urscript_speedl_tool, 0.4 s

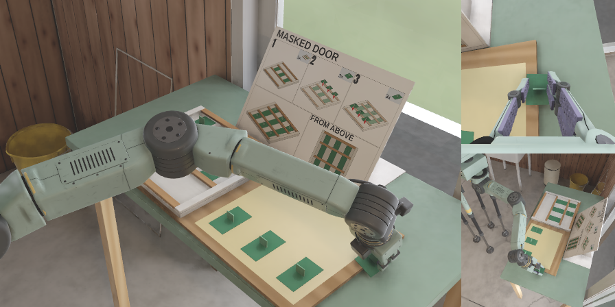R 286 817 812, 26 85 46, 61 23 -76, 34. Camera 854, 0 58 82, 100 1 0

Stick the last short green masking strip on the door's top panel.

speedl(in_tool([0.000, 0.000, 0.001, 0.00, 0.00, 0.00]), a=5)
rq_move(255)
